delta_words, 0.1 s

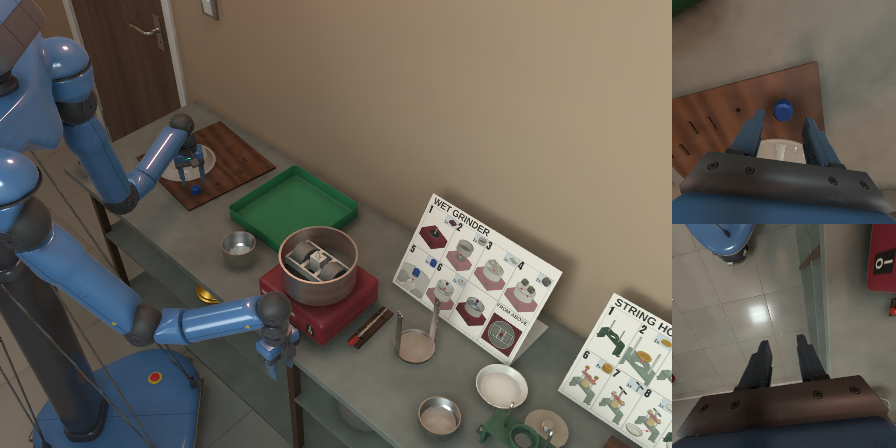R -134 1360 916, 0 100 0, 70 0 71, 36. L -479 1428 1707, 1 100 1, -96 1 -26, 54. Base. Camera 2278, 0 69 72, 100 0 0

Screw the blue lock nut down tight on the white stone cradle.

R right 0 L down 2 near 1 tipaway 0 B500500500
